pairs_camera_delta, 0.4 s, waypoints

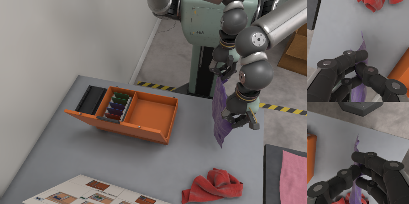R 267 -114 823, 10 56 82, 99 -10 -5, 0, tips 0 -5 143, 23 0 144, 0 11 148, -23 2 144. L 274 59 709, 9 54 83, -99 10 5, 0, tips 0 6 145, 23 5 144, 0 -10 149, -23 2 145. Base. Camera 896, -9 -55 -83

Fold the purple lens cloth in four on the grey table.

R: position x=+19 y=-2 z=-2 rotation rx=+1.0 ry=+5.7 rz=+8.8 thumb thumb_x=+0 thumb_y=+7 thumb_z=-3 index index_x=+0 index_y=+0 index_z=+0 middle middle_x=+0 middle_y=-11 middle_z=-4 ring ring_x=+0 ring_y=-2 ring_z=-1 | L: position x=-19 y=+0 z=+2 rotation rx=+1.0 ry=+5.5 rz=+9.0 thumb thumb_x=+0 thumb_y=-13 thumb_z=-6 index index_x=+0 index_y=+0 index_z=+0 middle middle_x=+0 middle_y=+13 middle_z=-5 ring ring_x=+0 ring_y=+2 ring_z=-1 | base forward=+0 left=+0 turn_left=+0.0
